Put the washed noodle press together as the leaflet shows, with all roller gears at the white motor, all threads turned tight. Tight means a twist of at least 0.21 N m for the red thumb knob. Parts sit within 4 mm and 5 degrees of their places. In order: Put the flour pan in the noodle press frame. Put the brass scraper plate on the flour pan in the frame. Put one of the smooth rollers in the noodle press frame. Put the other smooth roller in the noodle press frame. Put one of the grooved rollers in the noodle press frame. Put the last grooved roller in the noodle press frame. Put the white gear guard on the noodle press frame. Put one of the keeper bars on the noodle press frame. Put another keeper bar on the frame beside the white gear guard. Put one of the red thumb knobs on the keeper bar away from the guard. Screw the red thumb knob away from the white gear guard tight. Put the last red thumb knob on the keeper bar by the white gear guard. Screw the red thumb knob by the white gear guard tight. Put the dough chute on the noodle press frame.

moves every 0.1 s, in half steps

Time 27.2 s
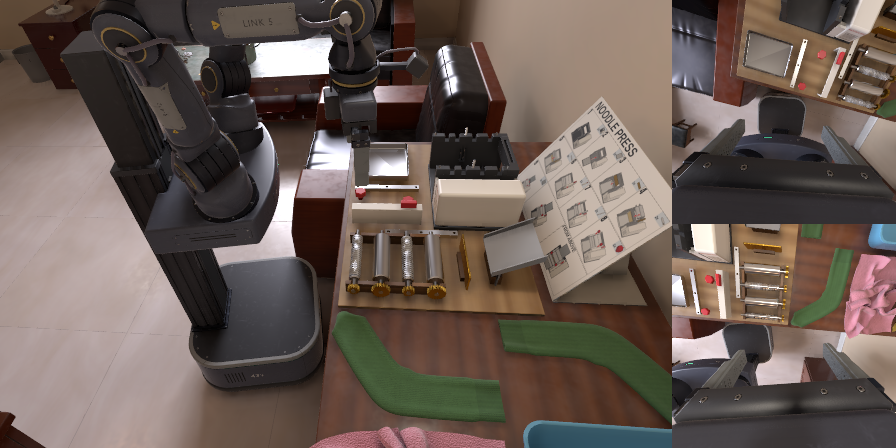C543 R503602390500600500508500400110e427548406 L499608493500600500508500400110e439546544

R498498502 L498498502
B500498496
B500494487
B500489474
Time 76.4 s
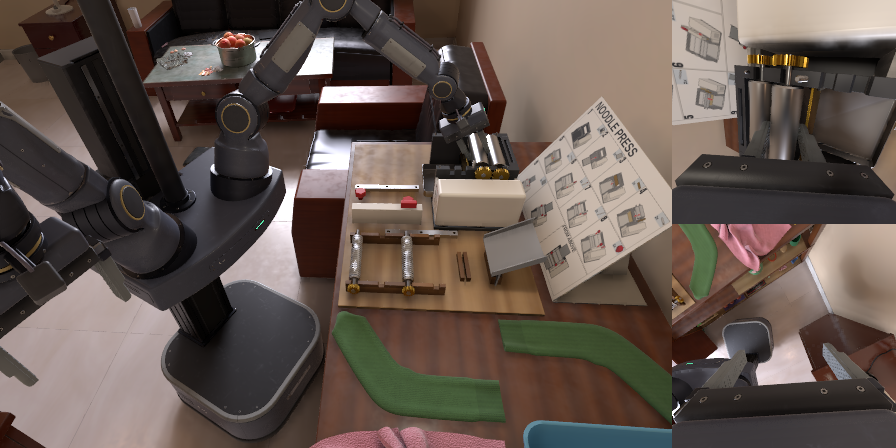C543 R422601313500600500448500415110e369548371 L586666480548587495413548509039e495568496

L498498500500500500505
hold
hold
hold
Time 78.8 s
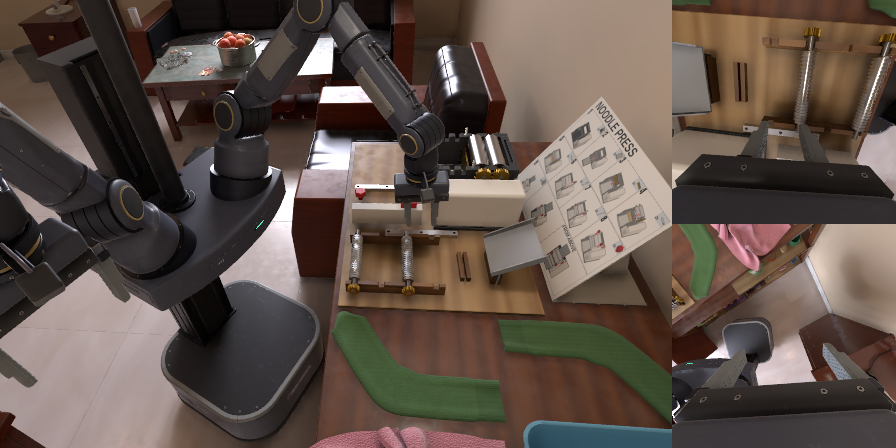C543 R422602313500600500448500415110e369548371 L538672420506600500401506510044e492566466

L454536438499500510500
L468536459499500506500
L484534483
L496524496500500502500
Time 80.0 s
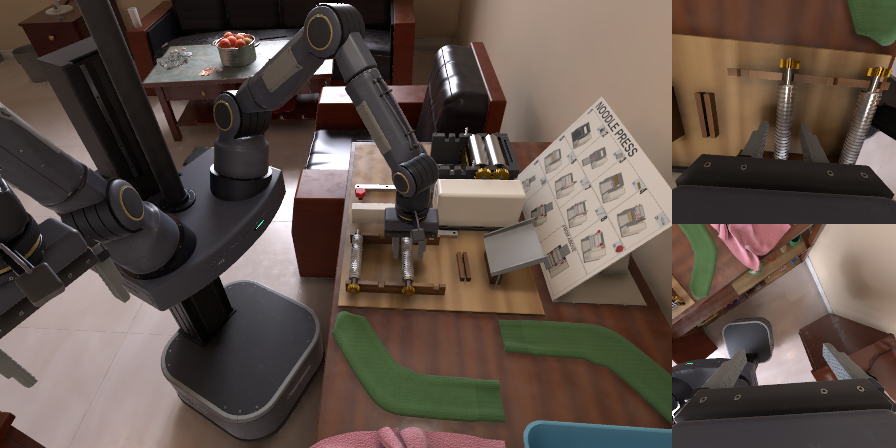C543 R422602313500600500448500415110e369548371 L531685410500600500401500510044e496573456

L498524502
L498520502
L498514502
L500506502
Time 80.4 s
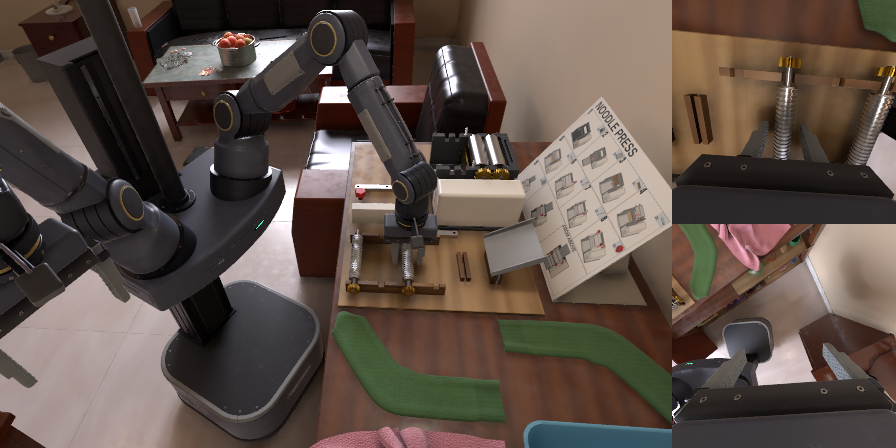C543 R422602313500600500448500415110e369548371 L531689410500600500401500510044e497575455

hold
L500498502498500500469
hold
hold
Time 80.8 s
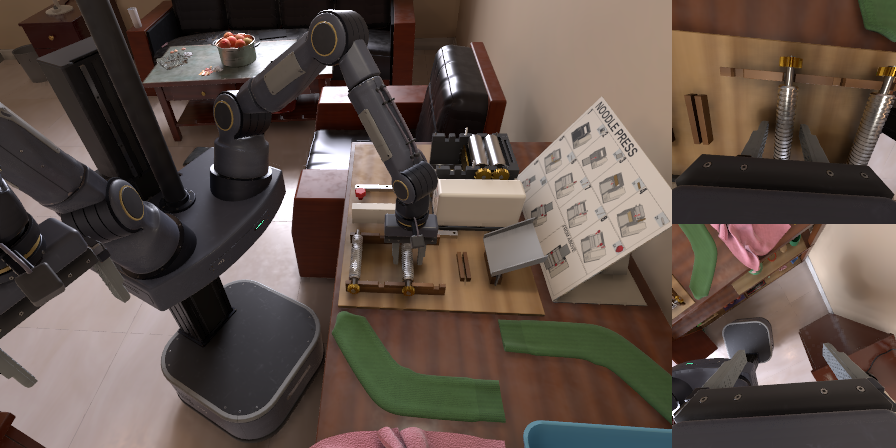C543 R422602313500600500448500415110e369548371 L531689410500600499401500510044e497576455

hold
hold
hold
hold
L498484502
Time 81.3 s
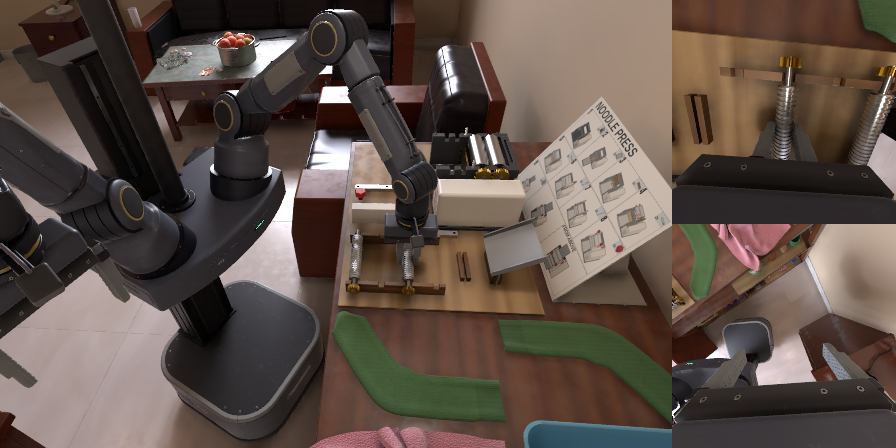C543 R422602313500600500448500415110e369548371 L531689410500600499401500510025e497576455

L498470502
L500460500500500498500
L498460500
L498472500
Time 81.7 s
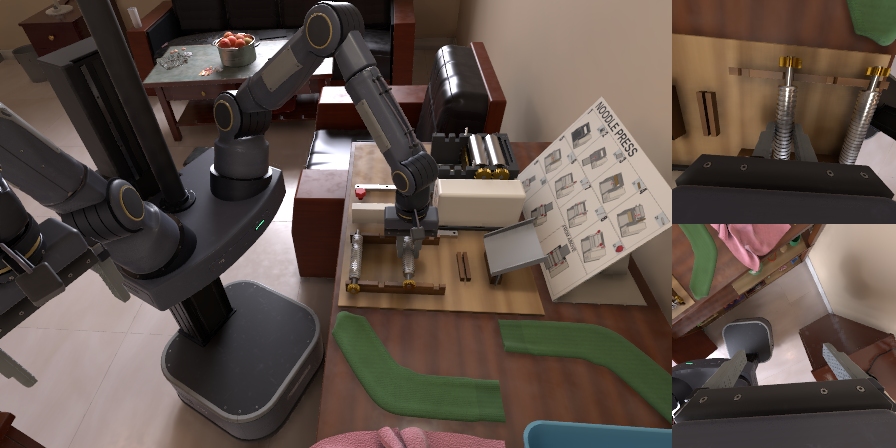C543 R422602313500600500448500415110e368548371 L531683410500600500401501510025e495572457

hold
hold
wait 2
L500496504
hold
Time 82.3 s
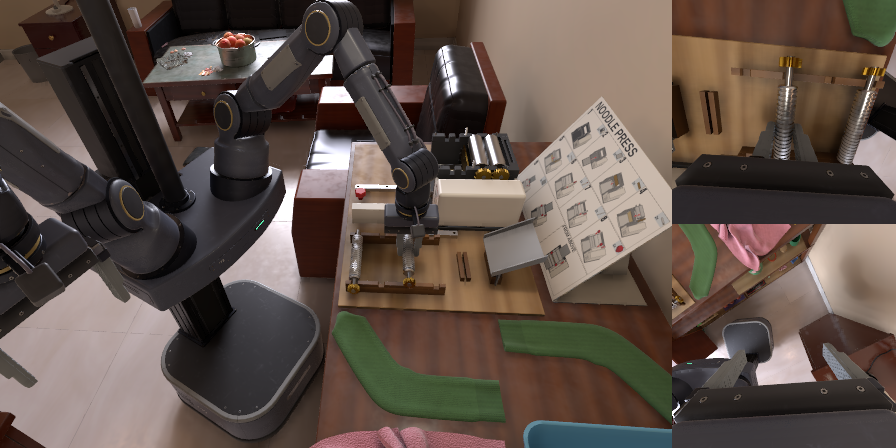C543 R422602313500600500448500415110e368548371 L531682410500600500401500510025e495572457

L500496504
hold
hold
hold
L505476512500500498500
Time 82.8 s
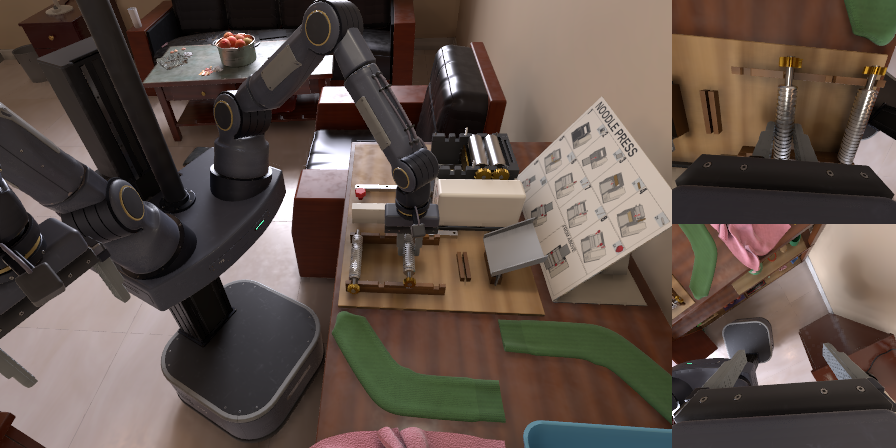C543 R422602313500600500448500415110e368548371 L532682411500600500401500510025e495572458

L514454527500500496500
L524432544499500492500
L533420559499500490500
L540414569499500486500
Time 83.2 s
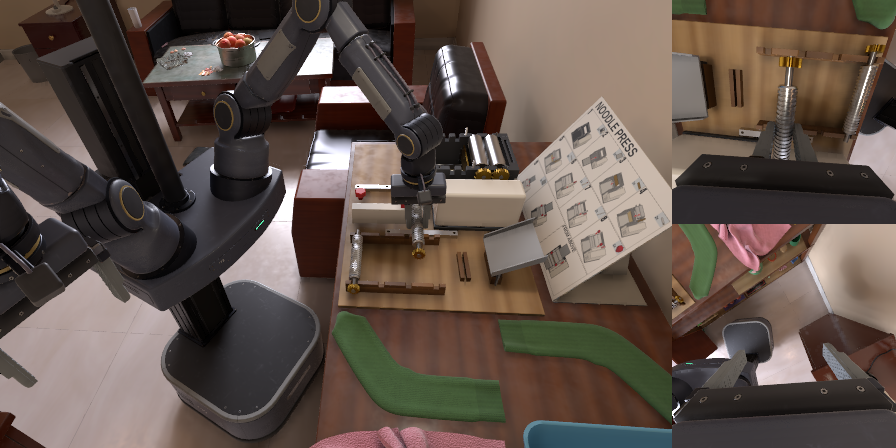C543 R422602313500600500448500415110e369548371 L538667421507600499401507510025e490564467

L545420576499500486500
L550430584499500484500
L552446588499500484500
L555462596498500482500
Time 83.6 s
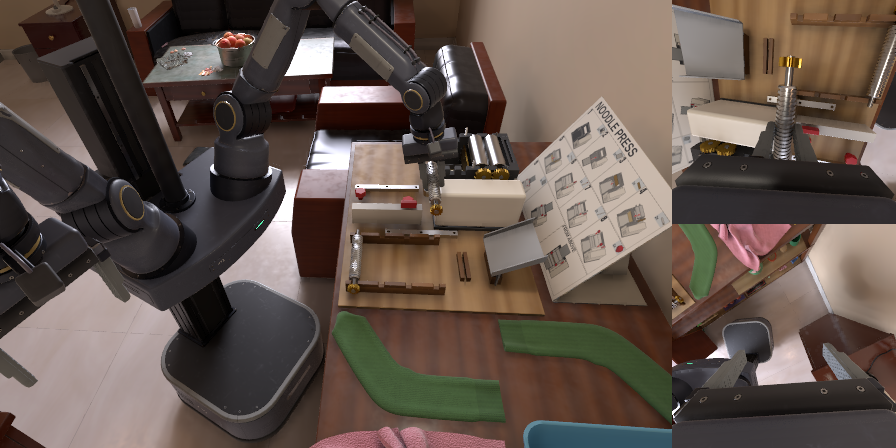C543 R422602313500600500448500415110e369548371 L548655437517598498402517510025e484557480

L557476599498500482500
L560486605498500482500
L559492601498500482500
L559496599499500484500
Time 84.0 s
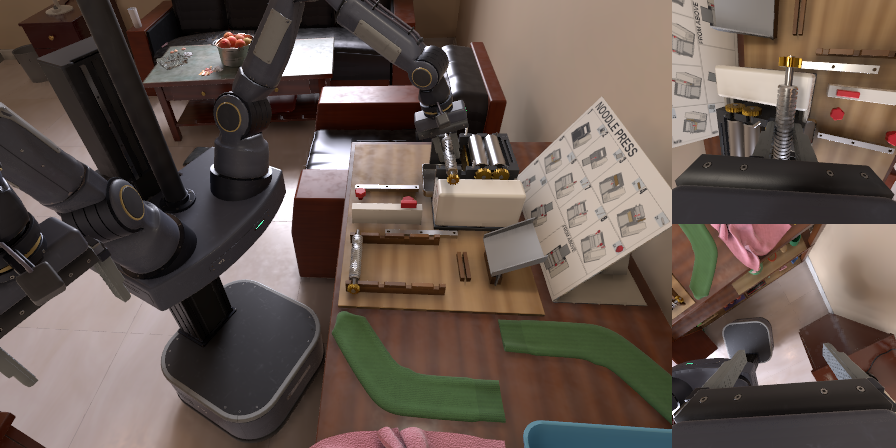C543 R422601313500600500448500415110e369548371 L562652462531595497406531510025e482557490

L557500597499500484500
L552510594499500486500
L543520579499500490500
L528526548499500492500
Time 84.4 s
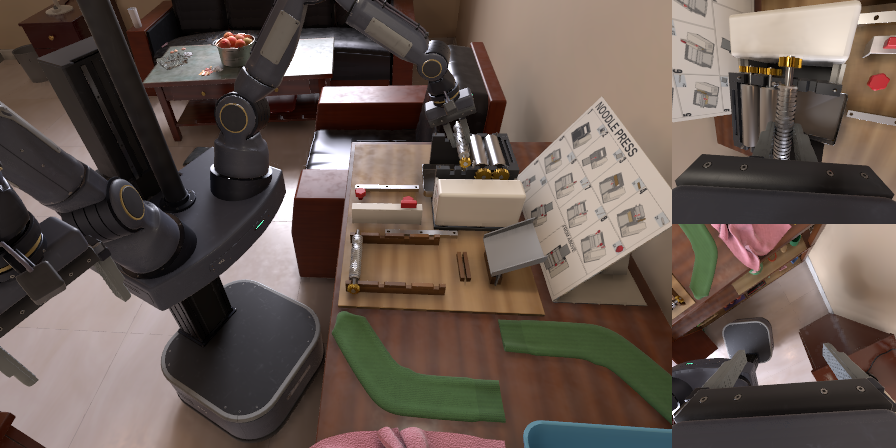C543 R422601313500600500448500415110e369548371 L574656480539592496409539510025e485560497

L512526523
L501516506
L496506500
hold
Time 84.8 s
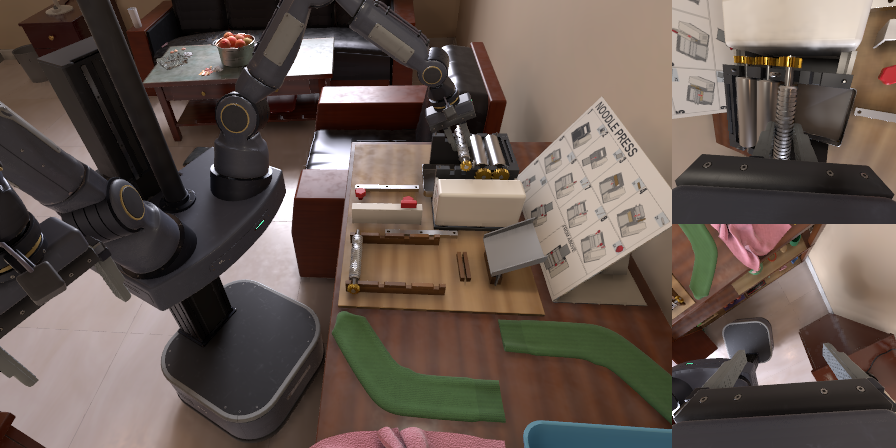C543 R422601313500600500448500415110e369548371 L575660482540591496409541510025e487562498

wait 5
L498494498
hold
hold
hold
hold
L496498500
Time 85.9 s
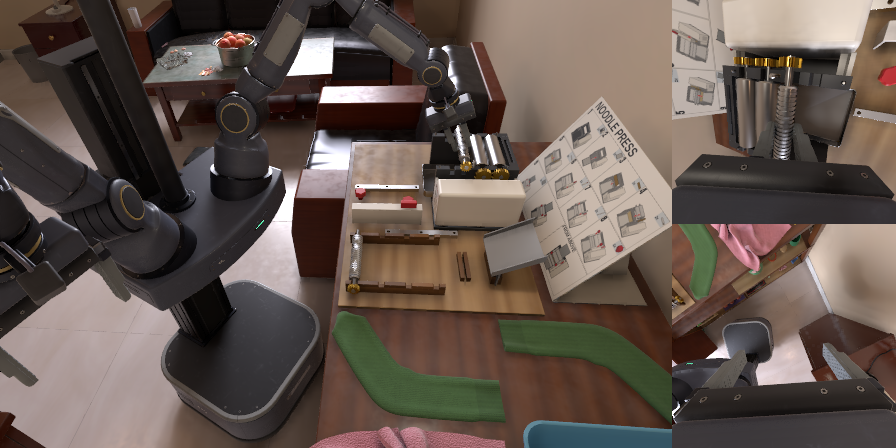C543 R422601313500600500448500415110e369548371 L575660481540591496409540510025e488562497

L496500502
L498502502
L498504500
L498506500
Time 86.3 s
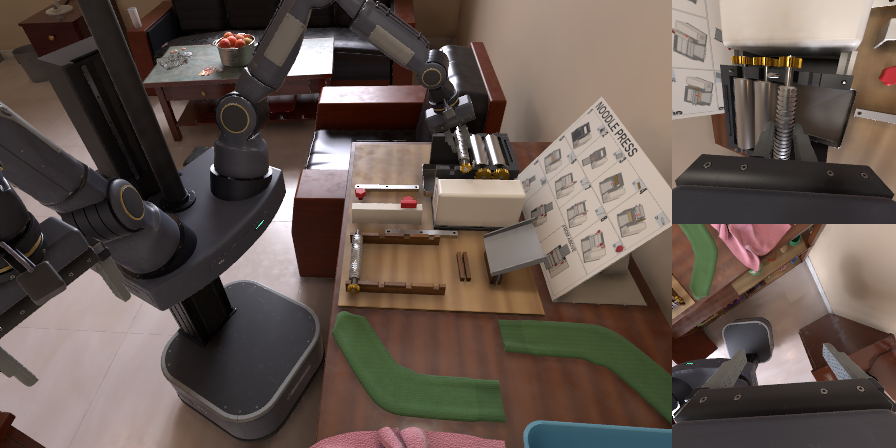C543 R422601313500600500448500415110e369548371 L575662482540591495409541510025e488562497

L496506500
L496504500
L498504500
L498504500
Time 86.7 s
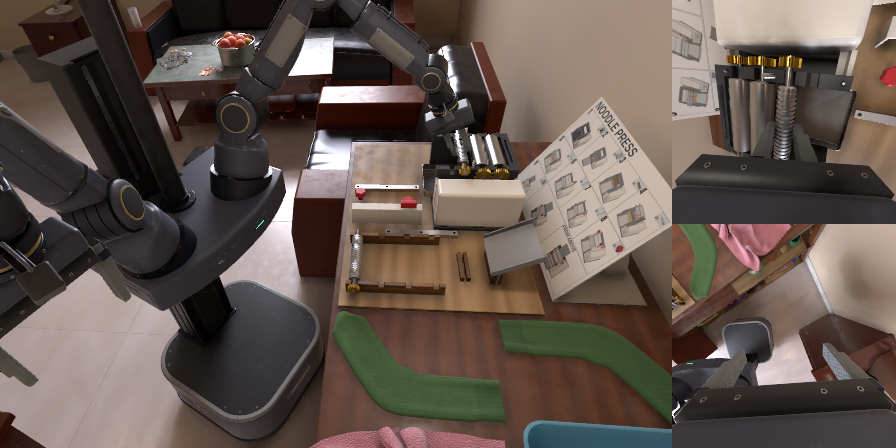C543 R422601313500600500448500415110e369548371 L574664481540591495409540510025e489563497

L498504502
L498504502
L498506500
L498506498
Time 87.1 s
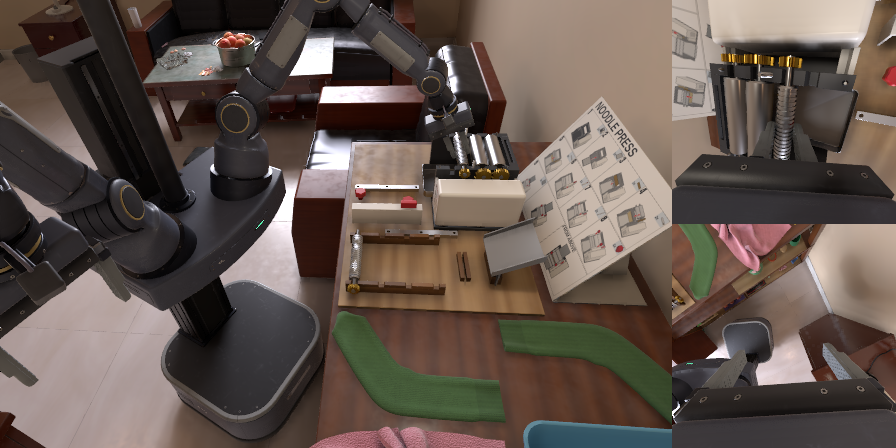C543 R422601313500600500448500415110e369548371 L575666482540591496409540510025e490564497

L496504500
L496504500
L498502500
hold
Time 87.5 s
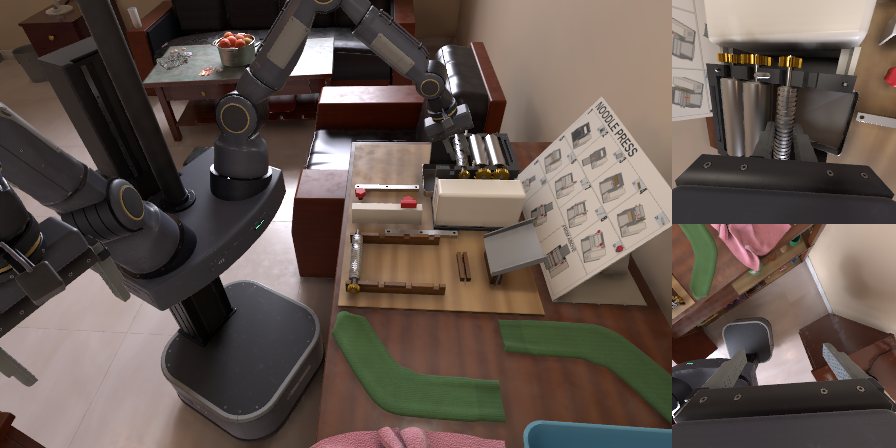C543 R422601313500600500448500415110e369548371 L574667481541591495409541510025e491564497

L498496500500500500500
hold
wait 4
L498498500500500500510
L498498500500500500506
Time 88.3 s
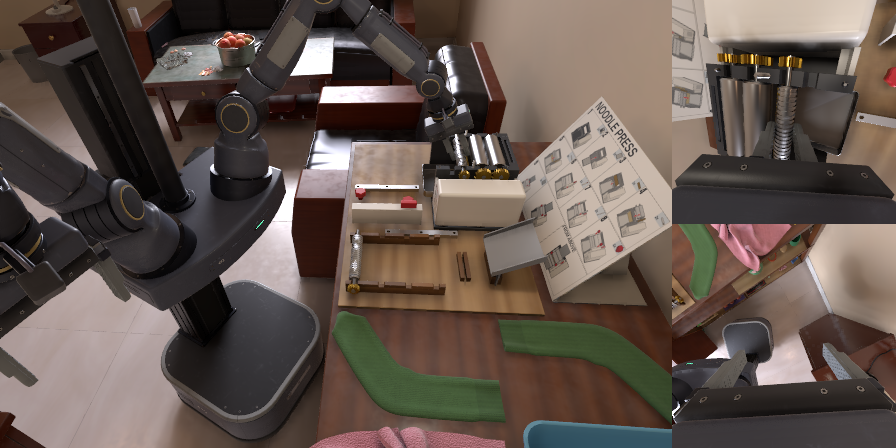C543 R422601313500600500448500415110e369548371 L574667481540591495409541510025e491564497

hold
hold
hold
hold
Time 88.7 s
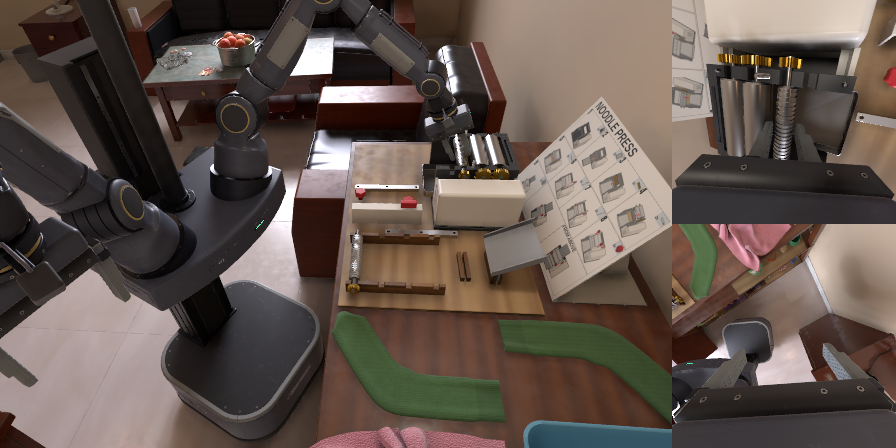C543 R422601313500600500448500415110e369548371 L574667481540591495409541510031e491564497

L496496502
L486478499
L473458494
L456452476500500502500
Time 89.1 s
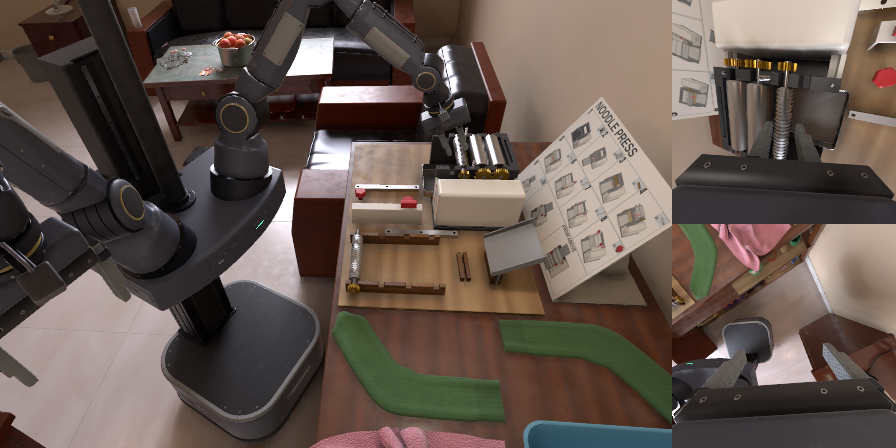C543 R422601313500600500448500415110e369548371 L571661480541591495409541510031e487561497

L442460455501500506513
L428470434501500510500
L417476419503498514500
L412488415503498516500
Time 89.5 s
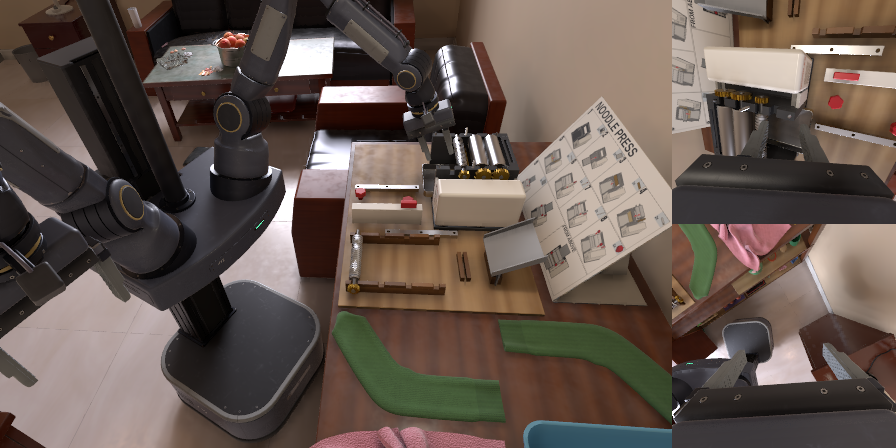C543 R422602313500600500448500415110e369548371 L555655465533594497406533510044e478555494

L410500412501500516500
L410516416502500518500
L410528416502500518500
L412536417502500518500
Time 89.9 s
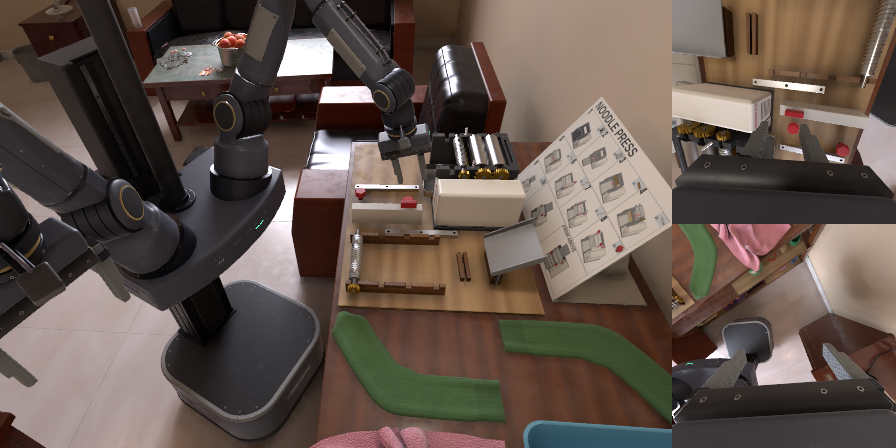C543 R422602313500600500448500415110e369548371 L537659448523597498403523510044e476553487

L415538419502500518500
L412540417500500518500
L415540419499500516500
L417540419501500516500
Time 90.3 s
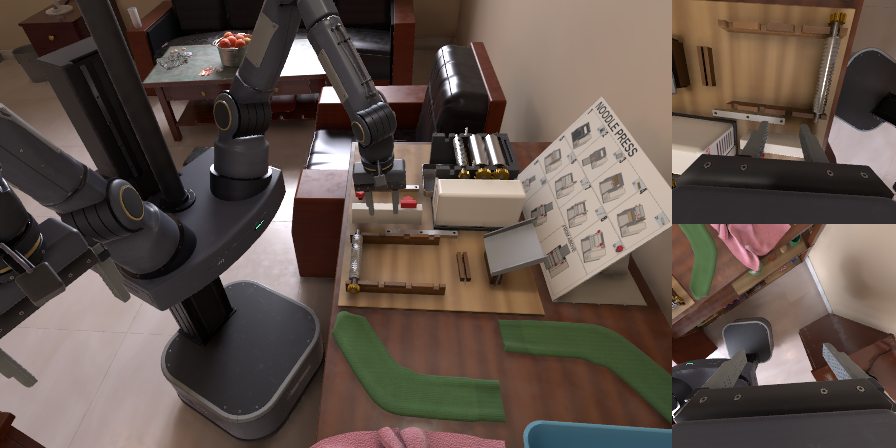C543 R422602313500600500448500415110e369548371 L517669428509600499401509510044e479555476

L417540419501500514500
L425538428499500512500
L441536445499500510500
L463536467
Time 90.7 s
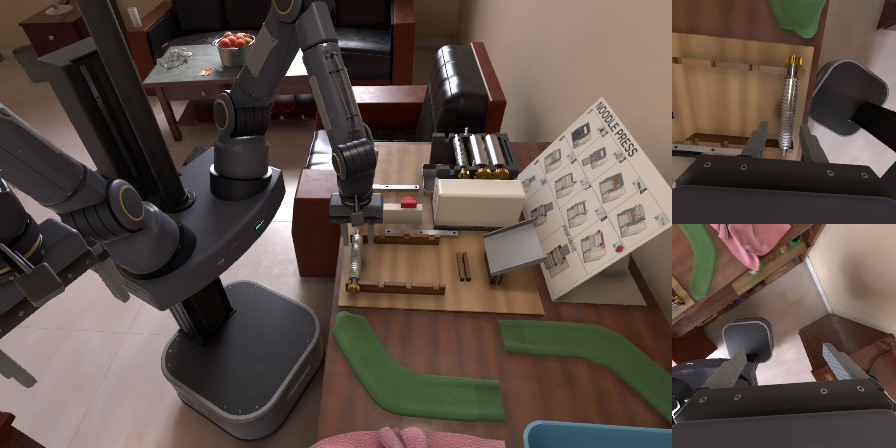C543 R421602313500600500448500415110e369548371 L502677414500600500400500510044e482559463

L485534487
L496522498
hold
hold
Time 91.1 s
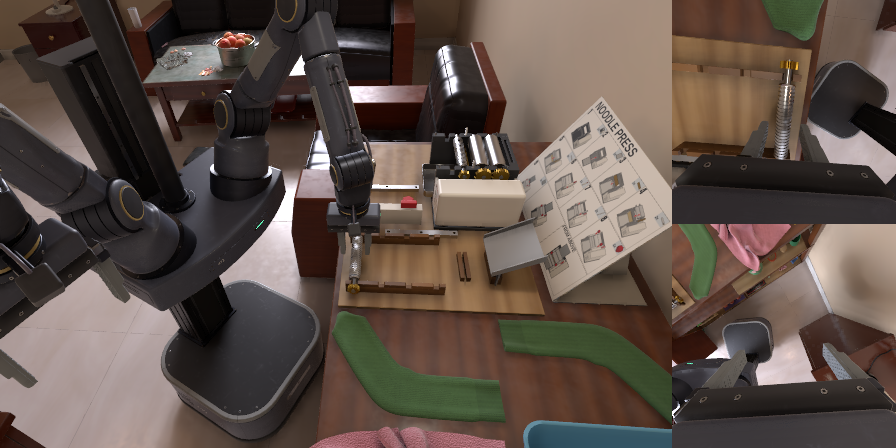C543 R422602313500600500448500415110e369548371 L501681413500600500400500510044e483561458

hold
hold
hold
L500500502
L500500504
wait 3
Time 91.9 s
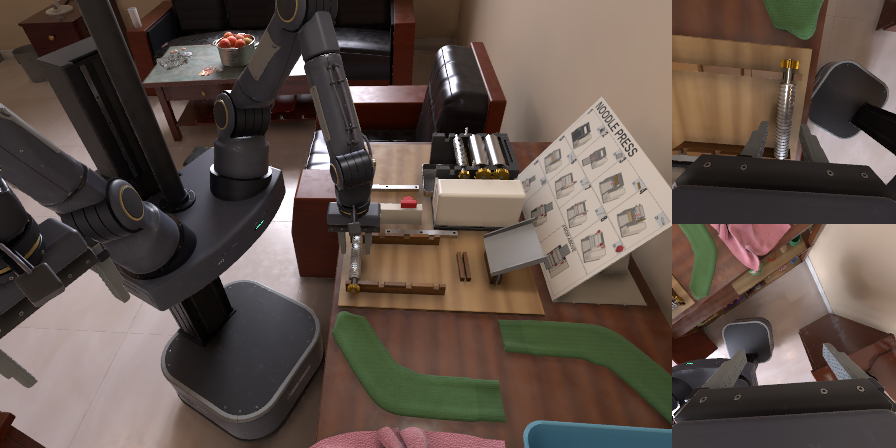C543 R421602313500600500448500415110e369548371 L501681413500600500400500510044e484561459

L500510502
L500520502
L500524502
L498524502
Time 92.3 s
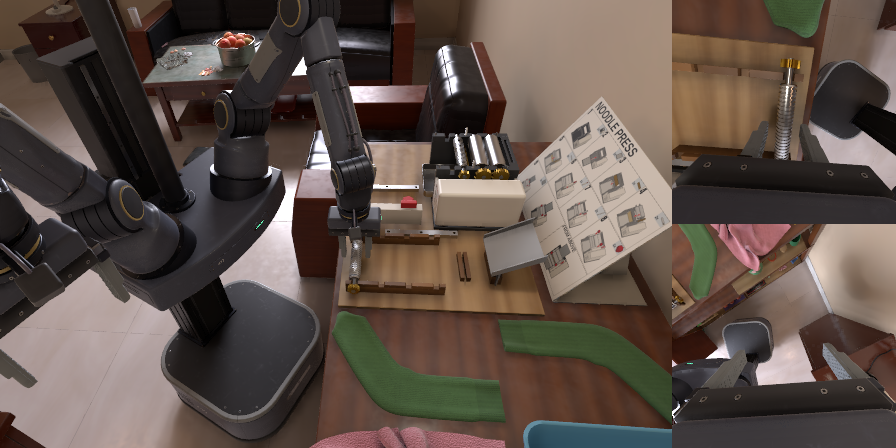C543 R422602313500600500448500415110e369548371 L502685413500600500400500510044e485563457

L498522502
L498520502
L500510502
L500502502
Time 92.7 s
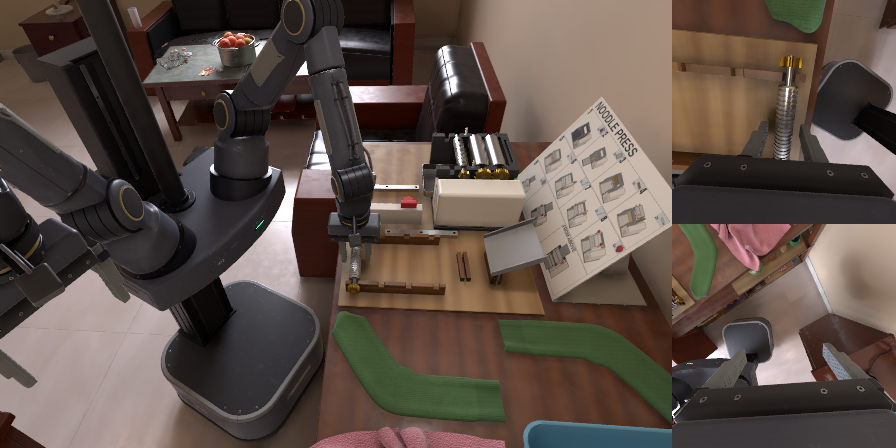C543 R422602313500600500448500415110e369548371 L501689413500600500400500510044e486565454

hold
L498500502500500500469
hold
hold
hold
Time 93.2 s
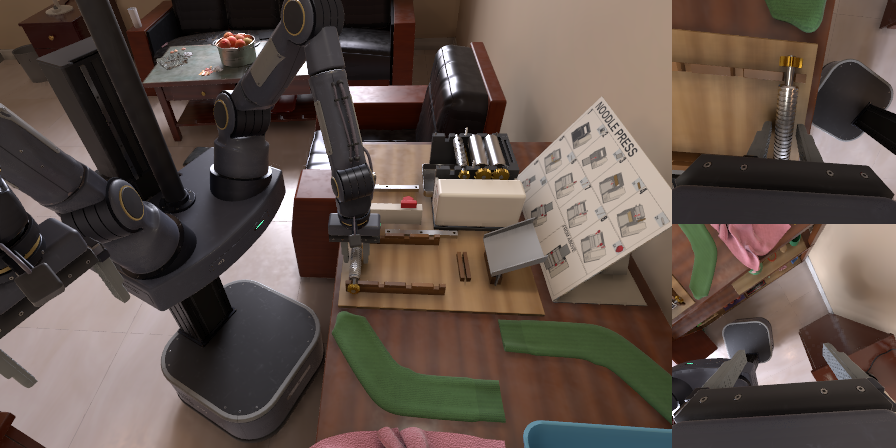C543 R421602313500600500448500415110e369548371 L501689413500600500400500510034e486565454

hold
L500498502
L500490502
L500476502
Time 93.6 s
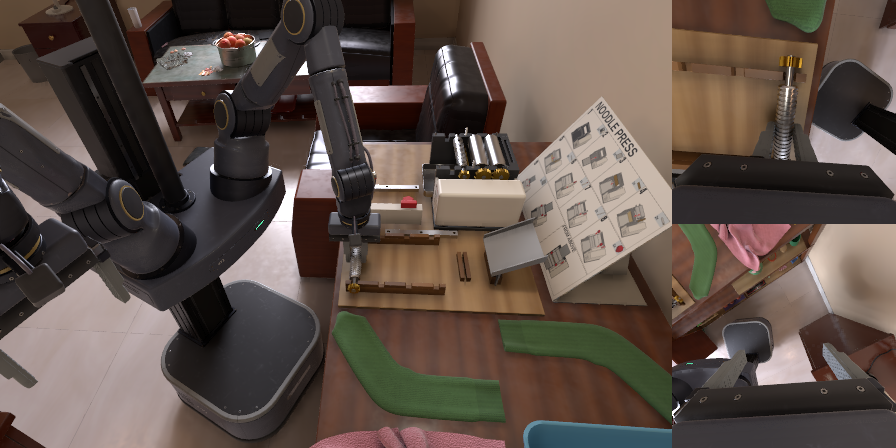C543 R422602313500600500448500415110e369548371 L502688413500600500400500510025e486565454

L498464500
L498460500
L500466502
hold
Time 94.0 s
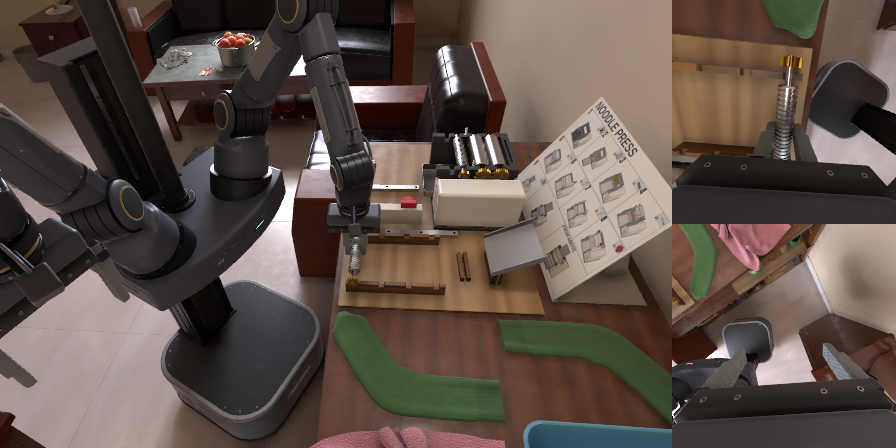C543 R421602313500600500448500415110e369548371 L502682413500600500400500510025e484562458

hold
L498496500
hold
hold
L511482515500500498500
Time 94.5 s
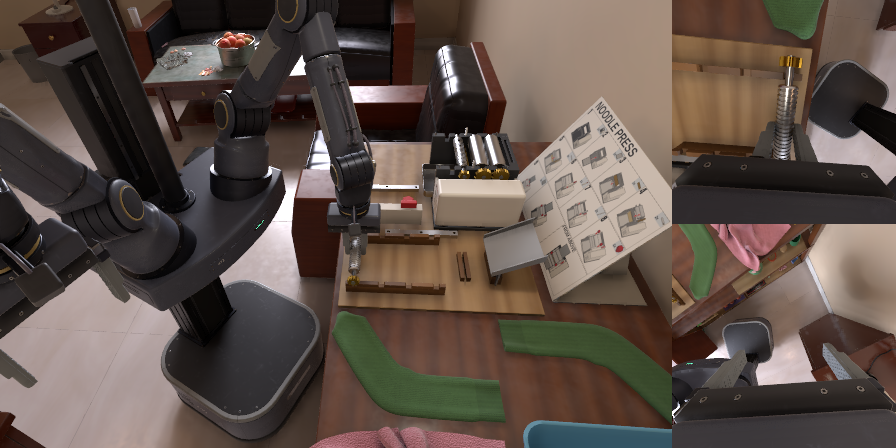C543 R422602313500600500448500415110e369548371 L502681413500600500400500510025e484561458

L527464532499500494500
L547448552499500488500
L562440569498500482500
L571434578498500478500
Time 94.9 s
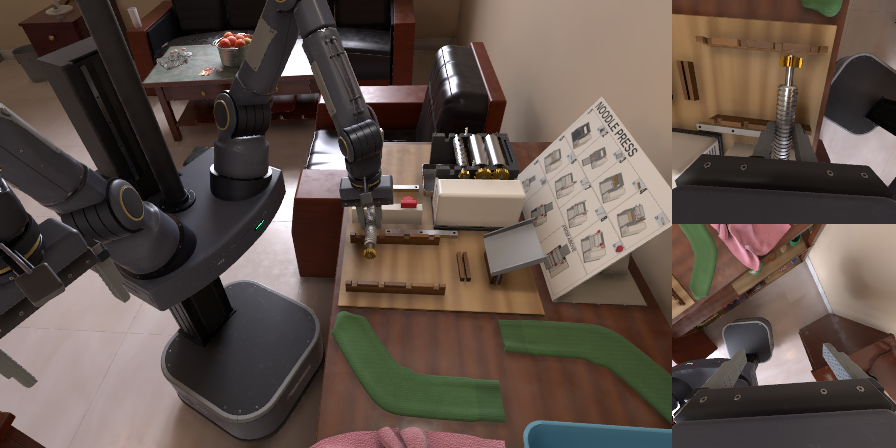C543 R422602313500600500448500415110e369548371 L511672423509600499401509510025e480556470

L575432580498500474500
L575434582498500474500
L578438583498500472500
L580446585497500470500
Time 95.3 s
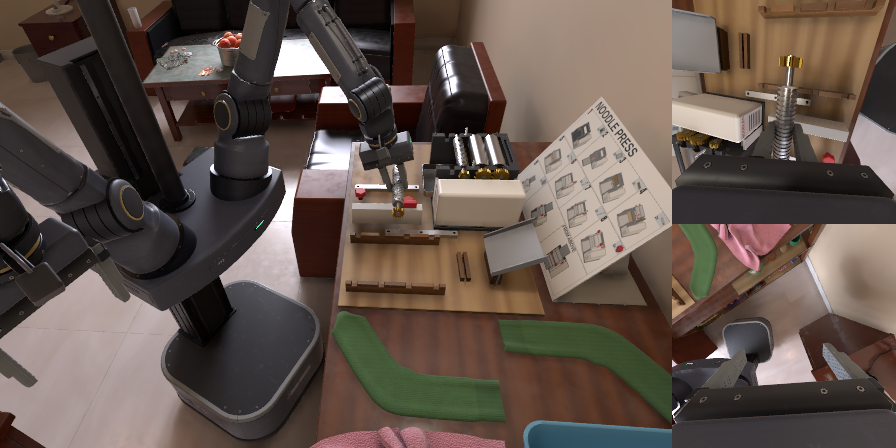C543 R422602313500600500448500415110e369548371 L528659441528596497404528510025e471550485

L584454589497500470500
L584466589498500472500
L589476595498500472500
L585488595498500472500
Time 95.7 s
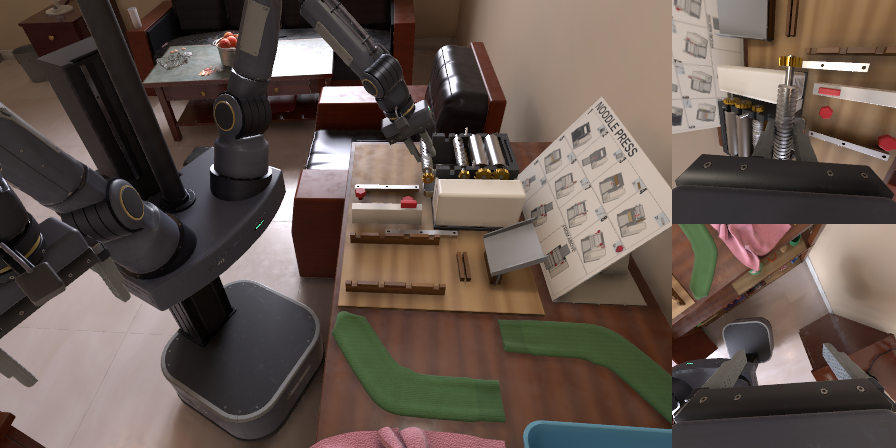C543 R422601313500600500448500415110e369548371 L549652463549587495414550509025e468550494

L582498591498500474500
L580510587498500476500
L571522578496500480500
L547528552497500486500
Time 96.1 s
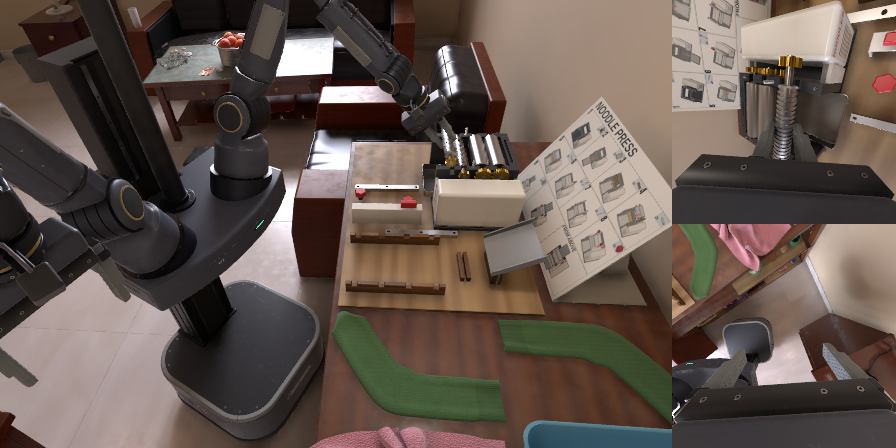C543 R422601313500600500448500415110e369548371 L566656481562578493422563508025e474553496

L522528524
L507518505
L500508500
L498500498
